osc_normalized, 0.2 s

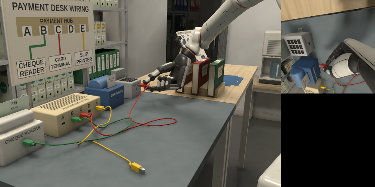R 759 -120 956, 50 84 -22, 0 -26 -97, 0, tips 23 62 176, 22 89 177, 9 64 89, -14 61 79, -31 59 72. Base. Camera 21 728 1223, 65 -71 -27, -74 -68 0

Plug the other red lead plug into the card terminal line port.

[0.108, -0.233, -0.013, 0.108, 0.138, -0.141, 1.00, 0.000, 0.000, 0.000, 0.000, 0.000, 0.000, 0.000, 0.000, 0.000, 0.000, 0.000, 0.000, 0.000, 0.000, 0.000, 0.000, 0.000, 0.000]
